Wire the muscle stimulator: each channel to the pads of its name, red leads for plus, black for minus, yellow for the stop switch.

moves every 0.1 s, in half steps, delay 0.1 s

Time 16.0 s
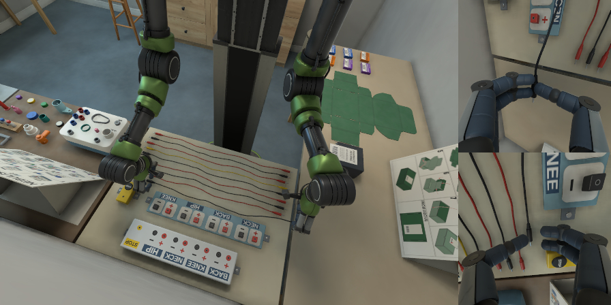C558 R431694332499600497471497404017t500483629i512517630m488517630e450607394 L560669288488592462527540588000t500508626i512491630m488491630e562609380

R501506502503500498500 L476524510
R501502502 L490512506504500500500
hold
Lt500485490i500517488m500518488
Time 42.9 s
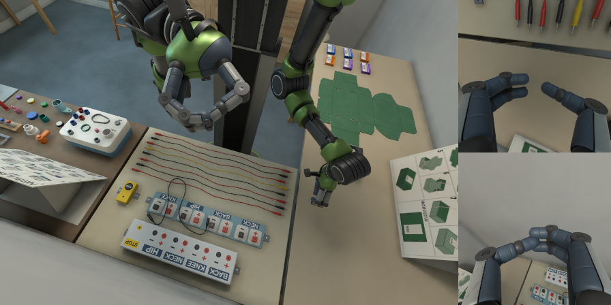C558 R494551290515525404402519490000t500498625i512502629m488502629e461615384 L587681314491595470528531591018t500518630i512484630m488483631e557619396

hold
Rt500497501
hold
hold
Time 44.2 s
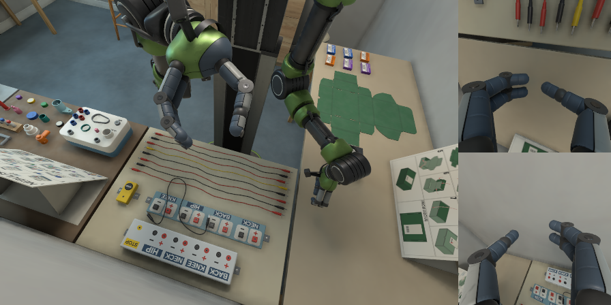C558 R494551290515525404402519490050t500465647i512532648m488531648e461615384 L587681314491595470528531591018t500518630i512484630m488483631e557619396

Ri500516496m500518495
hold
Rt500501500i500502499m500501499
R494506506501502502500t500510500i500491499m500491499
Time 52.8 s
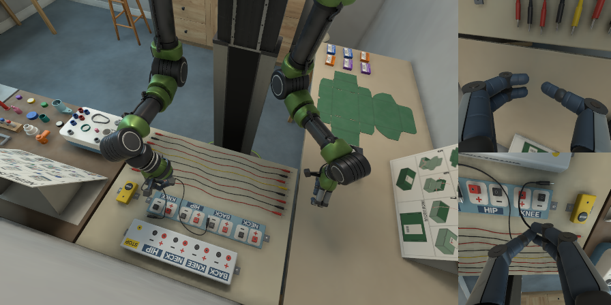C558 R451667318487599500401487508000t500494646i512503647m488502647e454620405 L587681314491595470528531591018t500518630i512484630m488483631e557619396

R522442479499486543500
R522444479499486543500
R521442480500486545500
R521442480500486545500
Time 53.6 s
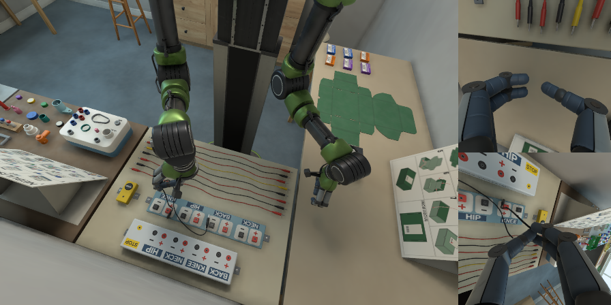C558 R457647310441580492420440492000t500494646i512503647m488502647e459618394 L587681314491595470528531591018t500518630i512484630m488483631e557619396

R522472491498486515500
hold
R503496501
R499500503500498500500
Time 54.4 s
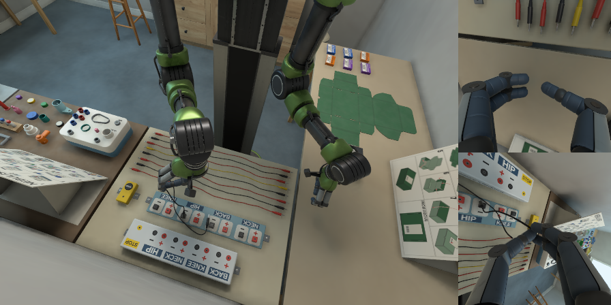C558 R460642308434574486428432486000t500494646i512503647m488502647e462617392 L587681314491595470528531591018t500518630i512484630m488483631e557619396

hold
hold
hold
hold
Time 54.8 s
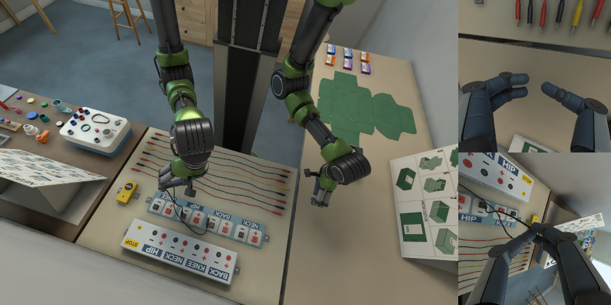C558 R460642308434574486428433486000t500494646i512503647m488502647e462617392 L587681314491595470527531591018t500518630i512484630m488483631e557619396

hold
hold
hold
R503496501498500497500
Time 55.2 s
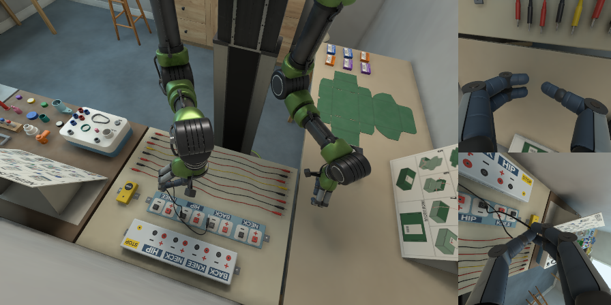C558 R460642308434574486428433486000t500494646i512503647m488502647e462617392 L587681314491595470528531591018t500518630i512484630m488483631e557619396

R506490499494498494500
R514484496490496488500
R521476496484494482500
R527470495481492477500
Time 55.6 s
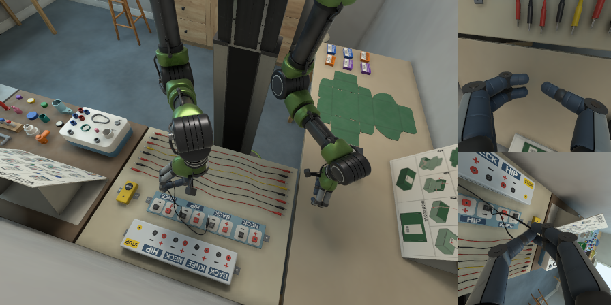C558 R462641307438576482425435487000t500494646i512503647m488502647e462618392 L587681314491595470528531591018t500518630i512484630m488483631e557619396

R533464493479490473500
R536462489478488472500
R539460490476488470500
R540460489478488469500
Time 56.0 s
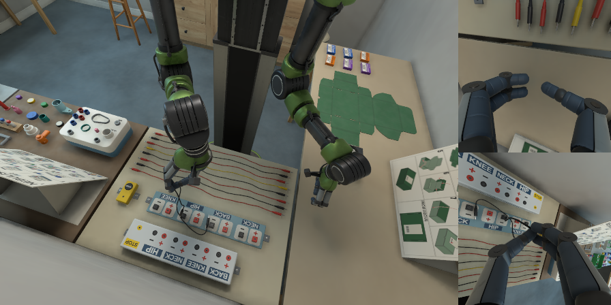C558 R468635305451582469416446490000t500494646i512503647m488502647e461618395 L587681314491595470528531591018t500518630i512484630m488483631e557619396

R543462490478488469500
R550464490481486469500
R559468489483484468500
R567472491485482469500
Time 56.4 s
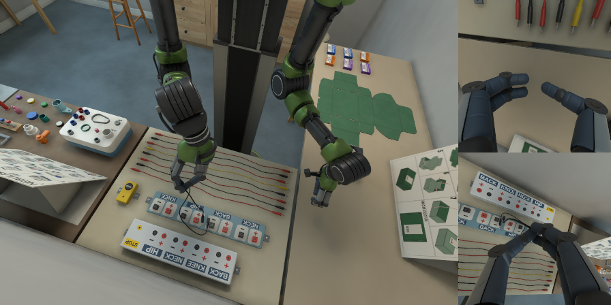C558 R477629303469584456408461489000t500494646i512503647m488502647e460619398 L587681314491595470528531591018t500518630i512484630m488483631e557619396

R573478492488482470500
R577480492491482470500
R577482492494482471500
R577482492495482470500
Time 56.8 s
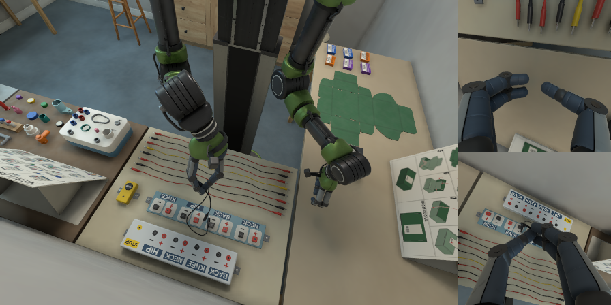C558 R490625300490585448404477482000t500494646i512503647m488502647e460619398 L587681314491595470528531591018t500518630i512484630m488483631e557619396

R576482493495484470500
R571482493496486472500
R564484493496486474500
R549488495497490480500
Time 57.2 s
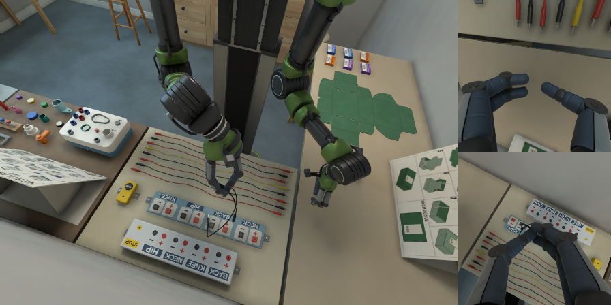C558 R503622298509583445404493473000t500494646i512503647m488502647e461618396 L587681314491595470528531591018t500518630i512484630m488483631e557619396

R532492499499492487500
R517494501
R506496501500498496500
R501498502
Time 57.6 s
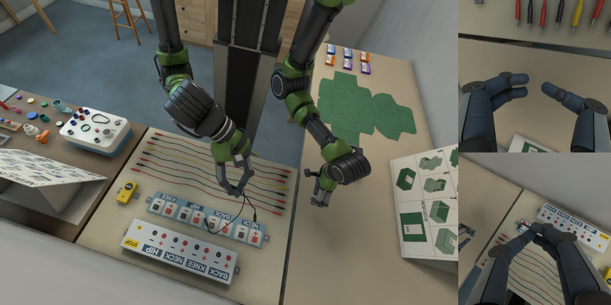C558 R509621298517582446405499469000t500494646i512502647m488502647e461618394 L587681314491595470528531591018t500518630i512484630m488483631e557619396

hold
hold
hold
hold
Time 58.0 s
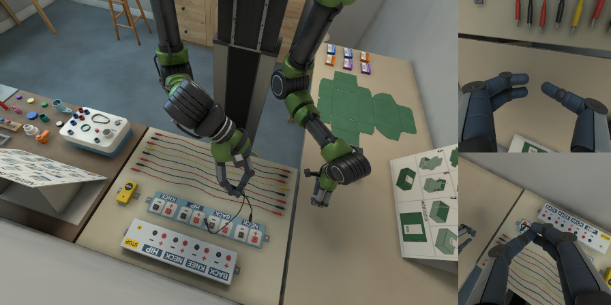C558 R509621298518582445405500469000t500494646i512502647m488502647e461618394 L587681314491595470528531591018t500518630i512484630m488483631e557619396

hold
hold
hold
hold
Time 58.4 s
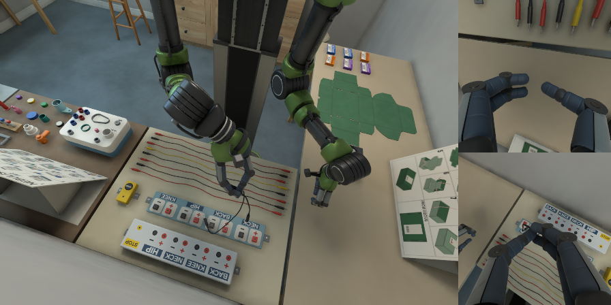C558 R509621298518582445405500469000t500494646i512502647m488502647e461618394 L587681314491595470528531591018t500518630i512484630m488483631e557619396

hold
hold
hold
hold
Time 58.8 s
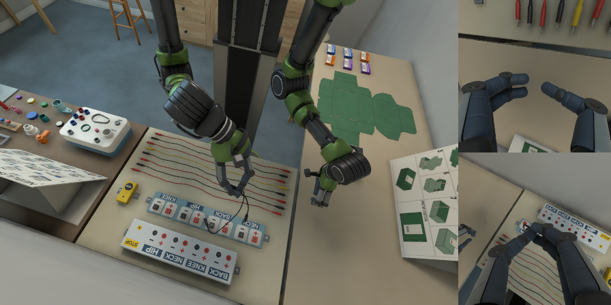C558 R509621298518582445405500469000t500494646i512502647m488502647e461618394 L587681314491595470528531591018t500518630i512484630m488483631e557619396

hold
hold
hold
hold
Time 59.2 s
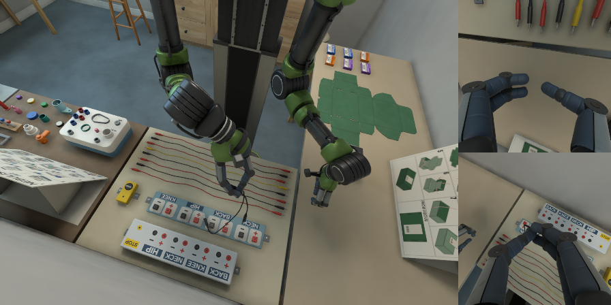C558 R509621298518582445405500469000t500494646i512502647m488502647e461618394 L587681314491595470528531591018t500518630i512484630m488483631e557619396

hold
hold
hold
hold
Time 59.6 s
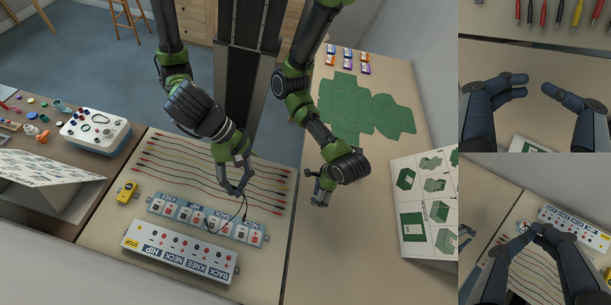C558 R509621298518582445405500469000t500494646i512502647m488502647e461618394 L587681314491595470528531591018t500518630i512484630m488483631e557619396

hold
hold
L496496500498500504500t500502499i500497500m500498500
L491494496494498509500t500504499i500495500m500496500
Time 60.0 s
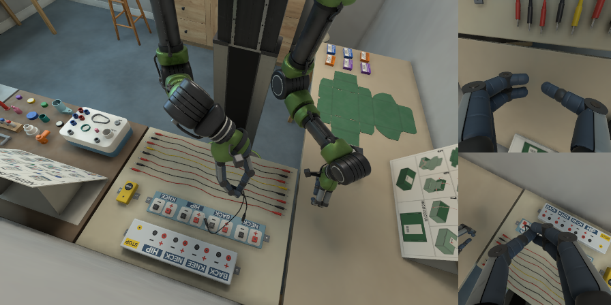C558 R509621298518582445405500469000t500494646i512502647m488502647e461618394 L587681314491595470527531591018t500518630i512484630m488483631e557619396

L483490492488496519500t500504500
L476486489485496526500
L470484486482494532500
L467482485479494534500
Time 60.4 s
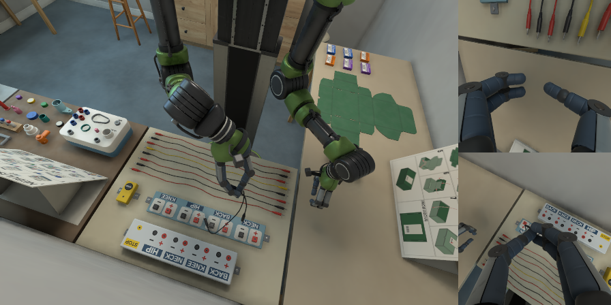C558 R509621298518582445405500469000t500494646i512502647m488502647e461618394 L584679312481591464522540589026t500522629i512479630m488480631e556619396

L466482483478494537500
L466482483478494537500
L465482482480494536500
L466482483480496536500
